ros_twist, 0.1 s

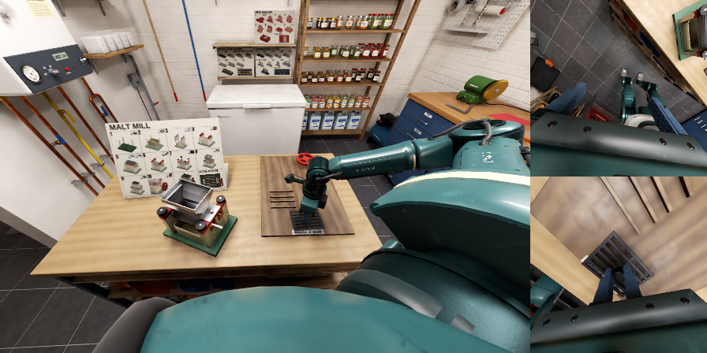R 330 -359 47, -1 0 -100, 57 -82 0, 18. L 298 271 368, 0 0 -100, 0 -100 0, 110. Base. Head -32 43. Camera 100 -44 571, 62 -39 -68, -53 -85 0

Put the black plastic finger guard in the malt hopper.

right_twist: {linear: {x: 0.013, y: 0.024, z: 0.151}, angular: {x: 0.00, y: -0.01, z: -0.08}}
right_gripper: {position: 0.000}
left_twist: {linear: {x: 0.000, y: 0.000, z: 0.000}, angular: {x: 0.00, y: 0.00, z: 0.00}}
left_gripper: {position: 0.110}
cmd_vel: {linear: {x: 0.000, y: 0.000}, angular: {z: 0.00}}
head: {pan: 0.00, tilt: 0.00}
